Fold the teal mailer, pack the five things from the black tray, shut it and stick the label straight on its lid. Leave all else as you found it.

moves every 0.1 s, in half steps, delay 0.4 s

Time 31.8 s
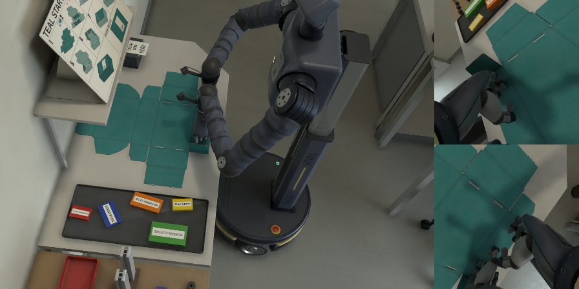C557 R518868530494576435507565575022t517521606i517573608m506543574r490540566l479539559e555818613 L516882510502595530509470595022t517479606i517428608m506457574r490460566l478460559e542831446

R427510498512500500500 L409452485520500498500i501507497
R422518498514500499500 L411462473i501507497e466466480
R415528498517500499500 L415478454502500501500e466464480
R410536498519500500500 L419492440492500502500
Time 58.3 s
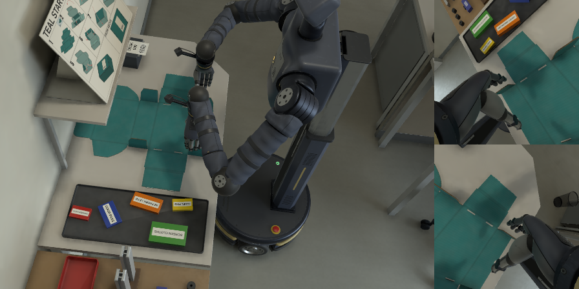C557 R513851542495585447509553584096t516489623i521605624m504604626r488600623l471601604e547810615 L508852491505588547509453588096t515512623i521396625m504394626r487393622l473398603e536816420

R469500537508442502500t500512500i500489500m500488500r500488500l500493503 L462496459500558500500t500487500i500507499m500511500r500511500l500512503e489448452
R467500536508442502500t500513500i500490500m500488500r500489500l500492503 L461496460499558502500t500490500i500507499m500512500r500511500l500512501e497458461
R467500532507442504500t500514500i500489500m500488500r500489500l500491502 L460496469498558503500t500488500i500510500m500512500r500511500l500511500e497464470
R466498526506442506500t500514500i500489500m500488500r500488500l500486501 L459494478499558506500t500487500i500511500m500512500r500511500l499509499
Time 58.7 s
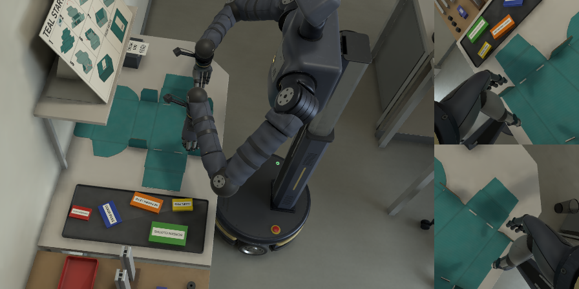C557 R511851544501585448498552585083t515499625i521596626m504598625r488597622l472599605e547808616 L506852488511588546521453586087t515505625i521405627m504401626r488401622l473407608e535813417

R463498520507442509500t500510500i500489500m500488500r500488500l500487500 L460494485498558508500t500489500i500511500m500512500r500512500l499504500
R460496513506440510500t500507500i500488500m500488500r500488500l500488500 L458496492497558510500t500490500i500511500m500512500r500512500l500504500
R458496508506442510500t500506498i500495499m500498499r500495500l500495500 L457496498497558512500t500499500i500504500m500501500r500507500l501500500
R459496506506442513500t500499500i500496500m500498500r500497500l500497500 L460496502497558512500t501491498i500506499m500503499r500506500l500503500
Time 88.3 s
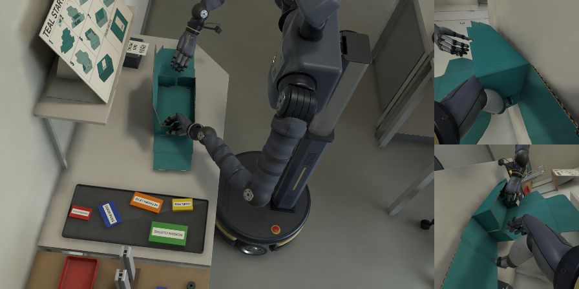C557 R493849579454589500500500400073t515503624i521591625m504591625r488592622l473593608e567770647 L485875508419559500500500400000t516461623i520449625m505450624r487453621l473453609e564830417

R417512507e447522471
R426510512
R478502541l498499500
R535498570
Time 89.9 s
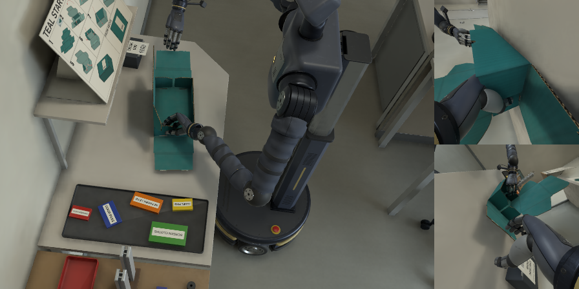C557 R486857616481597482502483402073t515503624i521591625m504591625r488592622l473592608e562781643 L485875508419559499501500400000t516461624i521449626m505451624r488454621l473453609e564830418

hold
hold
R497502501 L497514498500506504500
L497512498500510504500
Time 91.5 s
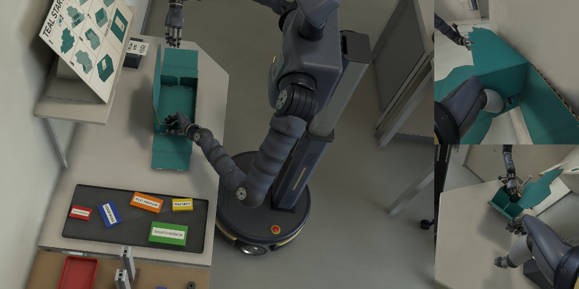C557 R489861623499597476500476403073t515503624i521590625m504591625r488592622l473593608e550787634 L485875510419558509489500401000t517461624i522448626m505451623r488454621l473453609e557825414

L496514500484500504500
L497514498486502503500
L496514495489502503500
hold
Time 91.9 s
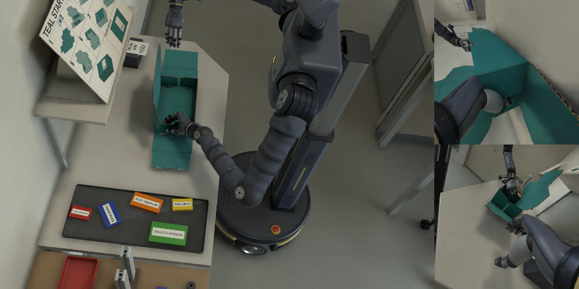C557 R489861623499597476500476403073t515503624i521590625m504591625r488592622l473593608e550787634 L485875510419559506489495401000t516461623i521448626m504451623r488454621l473453609e556825415

hold
R498500499 L496512495498500503500
R500506500498500499500
R518538506494504499500
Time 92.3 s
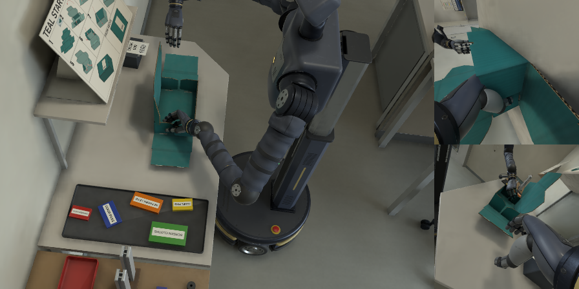C557 R489861623499597476500476403073t515503624i521590625m504591625r488592622l473593608e550787634 L485875511419559501489486402000t516461623i521448626m504451623r488454621l473453609e553825417

R534570509489508498500e511556481
R527570493487506499500e503562467 Lt500467483i497526486m501506497r501503499
R509550466486502501500
R496512451480500502500
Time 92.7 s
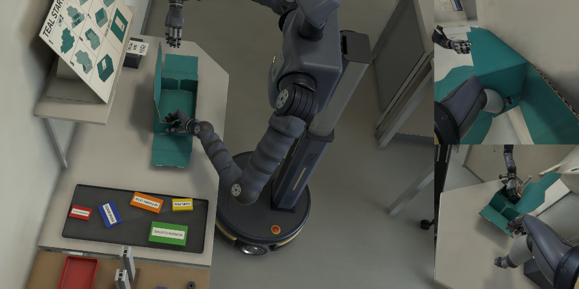C557 R490862623500597475500475403073t515503624i521591625m504591625r488592622l473593608e550787634 L485875511419559501489486402000t516461623i521448626m504451624r488454621l473453609e553825417

R496480449474500501500
R497464447467500501500r499503500 Li497526486r500501500
R495460441465498500500m500505500e510522492
R494464431467498501500m500506500r499504500e516526496
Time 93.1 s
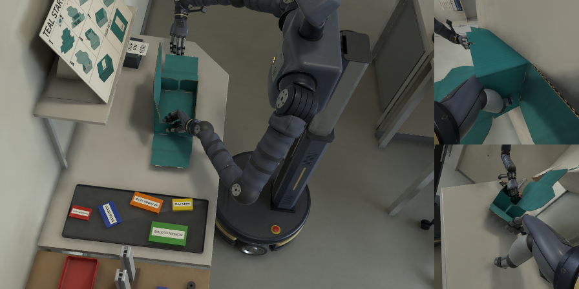C557 R494874619499593465496465407072t515503624i521590625m504589625r488590622l473593608e550798628 L485875510419558501489486402000t516461624i521448626m505451624r488455621l473453609e553825417

R495468423469498500500m500506501e523526497 Lt500466482r500502498
R495474418475498499500r500500499e525528496
R496484416479498499500r500499500e526532492
R496490421481500500500m499500500e521530489
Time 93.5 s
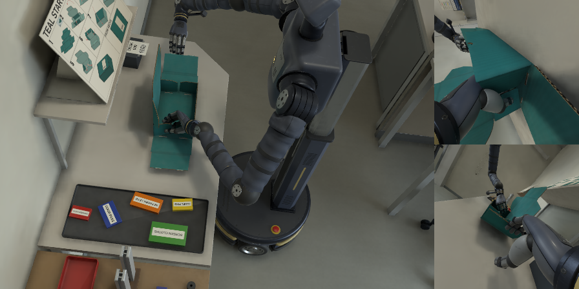C557 R494865608497581442496442419072t515503624i521590625m504589625r487591622l473593608e552802626 L485875510418558501489486402000t517461624i521448626m505452623r488456621l473453609e553825416

R496498425483500501500m499499500e512534477
R495506430477500500500e499540458
R496512432469500500500m500499500e485542442
R496516440464500502500e473538428
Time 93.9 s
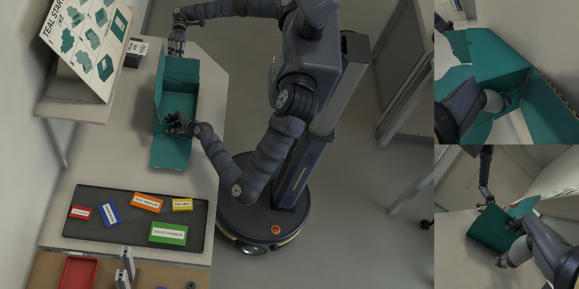C557 R493860589497569428497428431075t515503624i521590625m504593626r487592621l473593608e557808625 L485876510419558501489486402000t517461624i521448626m505452624r488456620l473453609e553825417

R497516447467500501500m501499500e463528422
R498510464479500499500
L500512500
hold
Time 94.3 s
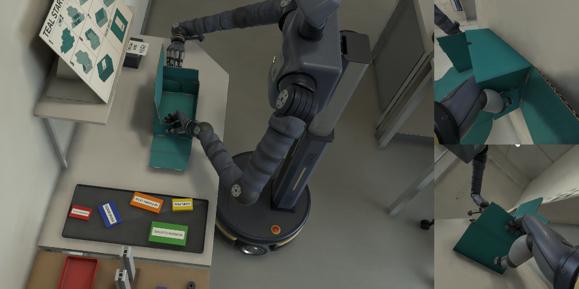C557 R492861574497553416498415447074t515502624i521590625m503591625r487591622l473593608e557816617 L485876510419558501489486402000t517461624i521448626m505452624r488456620l473453609e553825416

R498502499502498501500m500503500
hold
Rm500503501 Lt499466482
R498502496504500500500t500505500i500494500m500496501r500496500l500496501
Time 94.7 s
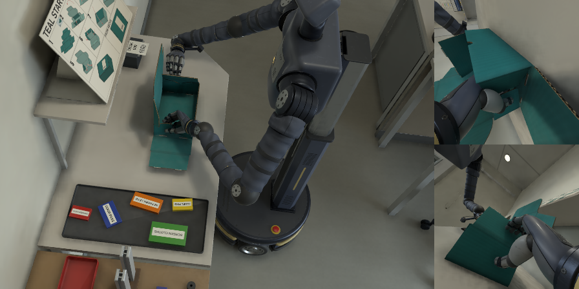C557 R492862568496541409498409459073t515502624i521590625m504589625r487591622l473593608e552820606 L485876510419558501489486402000t517461624i521448626m505452624r488456620l473453609e553825417

R502504485514502499500t500506500m500495500r500495500
R507508472527504497500i500494500m500495500l500495501
R508510470532506498500t500505500i500494500m500495500r500495500l500494500
R506512478534504497500t500505500i500494500m501495500r500495500l500494500
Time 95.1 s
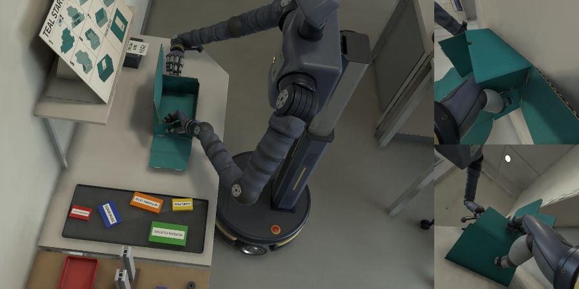C557 R492862568496542409498409458073t515503624i521590625m504590625r487591622l473593608e551820606 L485876510419558501489486402000t516461624i521448626m505452624r488456620l473453609e553825417

R501516487539500497500t501500500i500494500m500495500r500495500l500495500
R500520488544500496500t501506500i500497500m500499500r500494500l499497500e513476540
R500520488546500497500t501507500i500497500r500496500
R501522491546500497500i500499500
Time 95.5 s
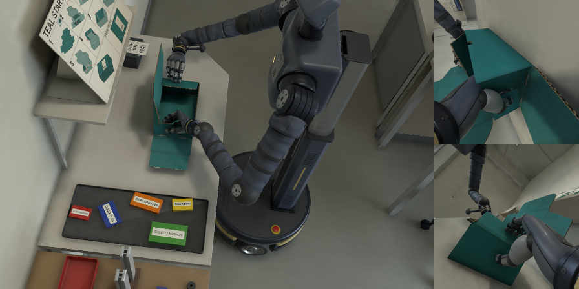C557 R493864563494557418496418443060t514509624i521582625m504585625r487585622l473585609e561822613 L485876510419558501489486402000t516461624i521448626m505452624r488456620l473453609e553825417

R501524491547500495500t500503500i500497500
R499524490550500497500t500505500i500494500m500497500r500498500l500497500
R499522495546500497500i500493500l500496500 Lt498467482i497527485m500504497
R498516499534500497500m500496500
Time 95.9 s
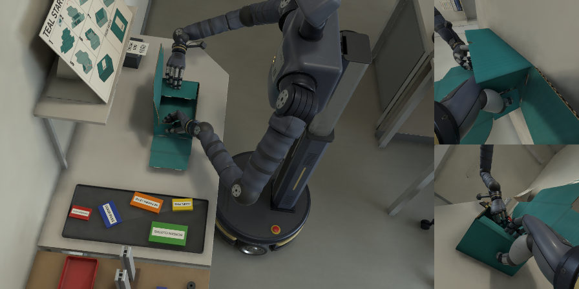C557 R493868562496580441494441420053t515514624i521580625m504583625r487579622l472581609e565817621 L485876510419558501489486402000t516461624i521448626m505452624r488456620l473453609e553825417

R499514502527500497500t500504500i500495500m500497500r500499500l500497500
R499514502527500497500t500505500i500495500m500497500r500499500l500497500e481478505
R498512503526500499500t501505499m500497500l500497500
R499506506519500500500t501505499i500495500m500496500r500499500l500497500
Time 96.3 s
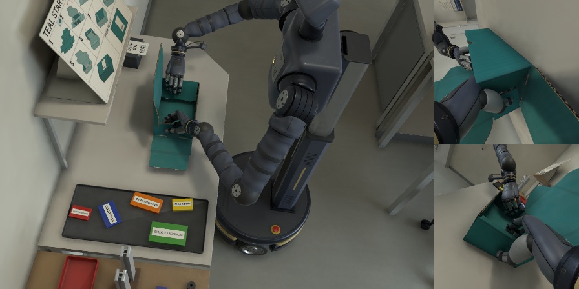C557 R493872561498596471493471405046t515517624i521576625m504581625r487577622l472577609e562812626 L485876510419558501489486402000t516461624i521448626m505451623r488456620l473453609e553825417

R500504507510500499500t500506499i500495500m500496500r500498500l500497500
R499502506504500500500t500506499i500494499m500496500l500497500
R499502506504500500500t500507499i500493499m500496500l500497500
R499500506504500500500t500507499i500493499m500496500r500498500l500497500
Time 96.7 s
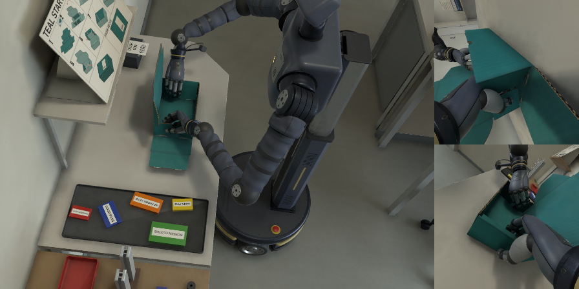C557 R493875562499599490493490401038t515522624i521573625m504577625r487576622l472574609e558808627 L485876510419558501489486402000t516461624i521448626m505451623r488456620l473453609e553825417

R499500506505500499500t500508499i500492499l500497500
R499498506505500499500t500508498i500492498m500496499r500498499l500497500
R500498504507500500500t500509498i500491498m500496499r500498499l500496500
Rt501509497i500491498m500496499r500498500
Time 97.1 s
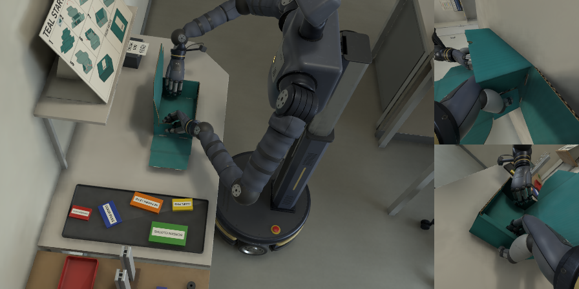C557 R494875563499600495493495400028t516528623i521569625m504572625r487575622l472570609e558807627 L485876510419558501489486402000t516461624i521448626m505451623r488456620l473453609e553825417

R500500500504500505500t501509498m500497500
R501500498506500517500t501510497i500492498m500497500r500499500l500498500 L499512497t497467483m500504499r501503499
R503500495509502528500t501511497m500497500r500498500l500498500
R505502496509502531500t500513496i499492498m500496499r500498500l500497500
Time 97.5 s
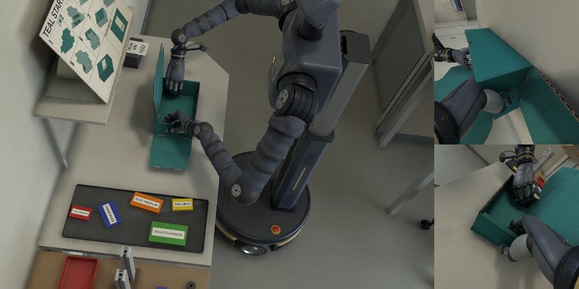C557 R494875565500600500492500400017t516534622i521564624m504567624r487572621l472566609e557806627 L485876510419558501489486402000t516461624i521448626m505451623r488456620l473453609e553825417

R504502493509502531500t501514495r500498500l500497500
R505502491509502531500t501515494i499493498m500497499r500497500
R505504491508502533500t501517494m500497500l500498500
R505504491508502533500t502518493i500493498r500497499
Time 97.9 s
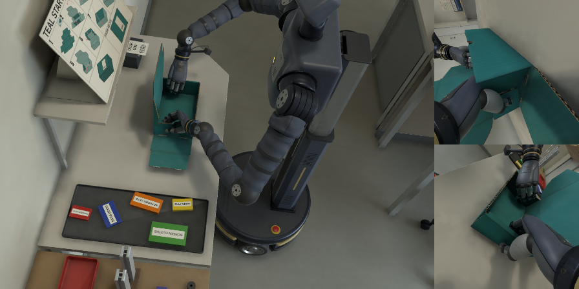C557 R494875565485599505491504400010t516536622i521559624m504563624r487570621l472564609e560805630 L485876510419558501489486402000t516461624i521448626m504451624r488456620l473453609e553825417

R503504490508502530500t502520492i500492498m500497500r500497499l500498500
R503506490508500530500t503522491i500491497m500497499l500498500
R503504490505500526500t503524490i500490497m500497499l500498500
R502502492499498513500t503525489m500497499r500499500l500498500
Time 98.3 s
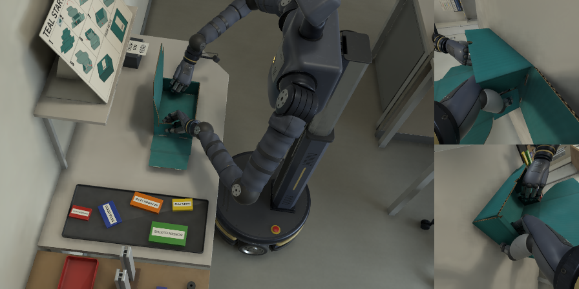C557 R494875565462592513488509401006t515537622i520557623m504560623r487567621l473561609e567805633 L485875510419558501489486402000t516461624i521448626m504451624r488456620l473453609e553825417

R500500496493494503500t504527488i499489496r500498500
R501502503488490500500t504528487i499488496m501496499l500498500
R499502506487492502500t504529486i499486495
R499502506t504530485i499484494m501494498r500498500l500498500 L500512500
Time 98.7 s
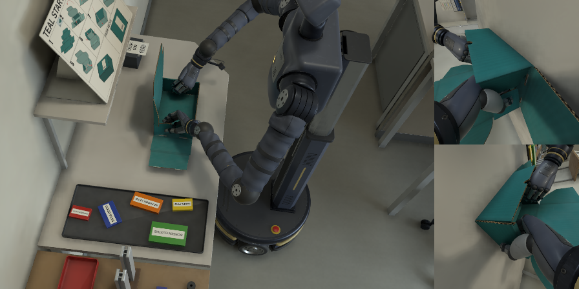C557 R494875564445582517485510402005t515537623i521556624m504557623r487565620l473559609e575808634 L485876510419558501489486402000t516461624i521448626m504452624r488456620l473453609e553825417

Rt504530485i498482493m500492497
Rt504531484i498481492r500498500l501497499
hold
Rt505533483i500480492m500491496r500498500
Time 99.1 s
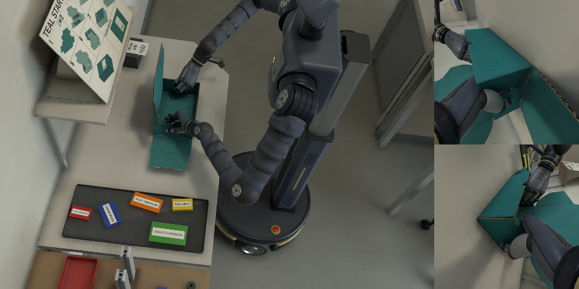C557 R494875565443582508490503400004t516539623i522557625m505558624r487563620l472557609e574805636 L485876510418558501489486402000t516461624i521448626m504452624r488456620l473453609e553825417

R499506502497498501500t504528486i500483493m500492497
R500514500490492501500t504523490i501486495m501494497l501498500
R497520501484488500500t504518493i503488496m501495498l501499500
R498528503487490499500t503516494i501491497m501497499
R498536503491496499500t502514495m500498500l501498499 L500512500
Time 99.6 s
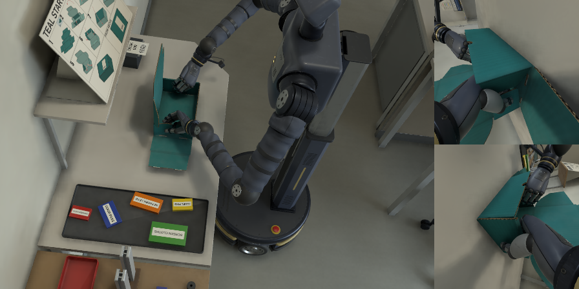C557 R495875565443582507491502400004t515539623i518557625m504558624r487560620l472557609e574804637 L485876510419558501489486402000t516461624i521448626m504452624r488456620l473453609e553825417

R497536501499500497500t503513496
R499534502505502499500t503513496m500499500r500501501e476498493
R502536497507502500500i500493497l501499500e492514490
R501536498510504499500t503512496e513534487
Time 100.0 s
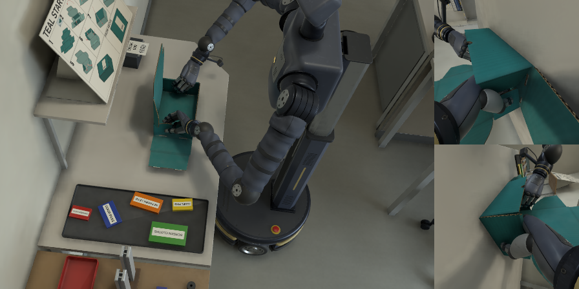C557 R494877565442581495498493400004t514538623i521556625m504557624r487559620l472557610e569797639 L485875510418558501489486402000t516461624i521448626m504452624r488456620l473453609e553825417

R501536498510506499500i500494498r500499500e518540485
R500532500511506502500l500499500
R501530503t504513496
R500528504r500499500
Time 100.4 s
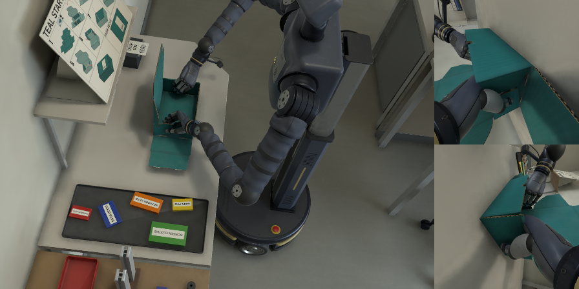C557 R494878564443582499496496400005t513536624i520555625m504557624r487560621l472557609e566796638 L485876510419558501489486402000t516462624i521448626m504451624r488456620l473453609e553825417

R500526504501500503500l500499500
Rt504513496
Rr500499500
Rt504512497
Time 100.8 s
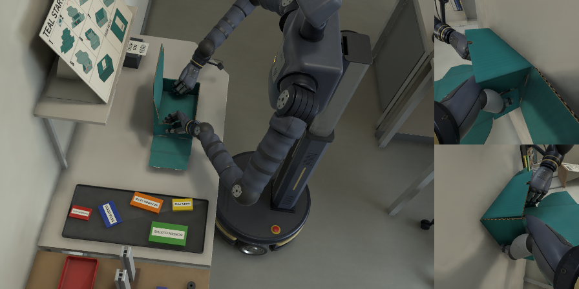C557 R494878564444583506492501400006t512535624i521555625m504556624r487559621l472556609e569802637 L485875510419558501489486402000t516462624i521448626m504452624r488456620l473453609e553825417

R501516503502500504500t504510497i500496499m500501500
R499502497t504509498i500497499
R500494493511504502500 L499512502
R501488491518510501500t502508498 Lt496467482i497528484
